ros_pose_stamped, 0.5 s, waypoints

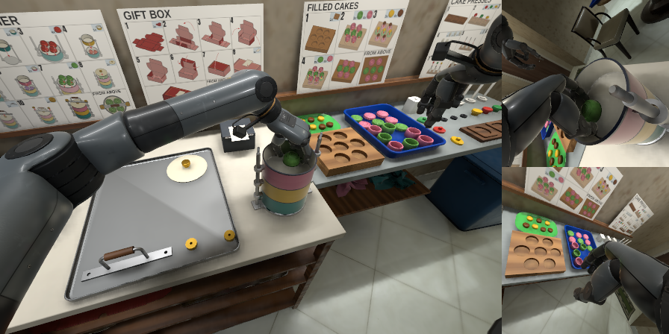R 521 -472 261, 0 -1 -100, 86 -51 0, 42, tips 17 18 124, 26 76 125, 6 76 125, -13 40 67. L 559 -175 138, 21 -16 -96, 42 91 -6, 29, tips 17 -15 123, 26 -78 125, 6 -43 72, -13 -40 65. Base. Head -7 43. Camera 132 -10 514, 72 -9 -69, -12 -99 0
right_pose: {position: {x: 0.5214, y: -0.4721, z: 0.2613}, orientation: {x: 0.868, y: 0.497, z: -0.001, w: 0.003}}
right_gripper: {position: 0.0420}
right_thumb: {thumb_x: 0.0168, thumb_y: 0.0176, thumb_z: 0.1235}
right_index: {index_x: 0.0262, index_y: 0.0760, index_z: 0.1248}
right_middle: {middle_x: 0.0056, middle_y: 0.0761, middle_z: 0.1246}
right_ring: {ring_x: -0.0131, ring_y: 0.0404, ring_z: 0.0667}
left_pose: {position: {x: 0.5590, y: -0.1748, z: 0.1382}, orientation: {x: 0.209, y: 0.969, z: -0.058, w: 0.123}}
left_gripper: {position: 0.0293}
left_thumb: {thumb_x: 0.0168, thumb_y: -0.0149, thumb_z: 0.1233}
left_index: {index_x: 0.0264, index_y: -0.0780, index_z: 0.1247}
left_middle: {middle_x: 0.0056, middle_y: -0.0435, middle_z: 0.0724}
left_ring: {ring_x: -0.0132, ring_y: -0.0403, ring_z: 0.0647}
base: {forward: 0.0000, left: 0.0000, turn_left: 0.000}
head: {pan: -0.122, tilt: 0.759}

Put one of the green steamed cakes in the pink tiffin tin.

right_pose: {position: {x: 0.5214, y: -0.4722, z: 0.2612}, orientation: {x: 0.868, y: 0.497, z: -0.001, w: 0.003}}
right_gripper: {position: 0.0417}
right_thumb: {thumb_x: 0.0169, thumb_y: 0.0174, thumb_z: 0.1235}
right_index: {index_x: 0.0261, index_y: 0.0759, index_z: 0.1244}
right_middle: {middle_x: 0.0056, middle_y: 0.0761, middle_z: 0.1242}
right_ring: {ring_x: -0.0131, ring_y: 0.0404, ring_z: 0.0671}
left_pose: {position: {x: 0.5587, y: -0.1748, z: 0.1823}, orientation: {x: 0.209, y: 0.969, z: -0.058, w: 0.122}}
left_gripper: {position: 0.0303}
left_thumb: {thumb_x: 0.0170, thumb_y: -0.0146, thumb_z: 0.1233}
left_index: {index_x: 0.0263, index_y: -0.0787, index_z: 0.1248}
left_middle: {middle_x: 0.0056, middle_y: -0.0438, middle_z: 0.0747}
left_ring: {ring_x: -0.0133, ring_y: -0.0403, ring_z: 0.0650}
